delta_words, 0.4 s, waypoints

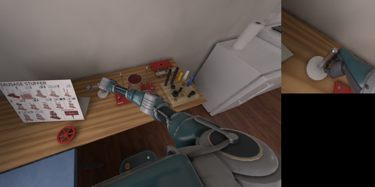R -292 673 490, -16 99 -1, -31 -4 95, 1, tips 16 36 124, 16 59 125, 6 45 63, -10 43 56, -22 42 51. Base. Camera 699, 0 83 56, 100 0 0

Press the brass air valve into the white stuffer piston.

R right 2 down 6 near 1 tipaway 0 close 1t502515495i502484494m500500500r500500499l501499500 B500500500
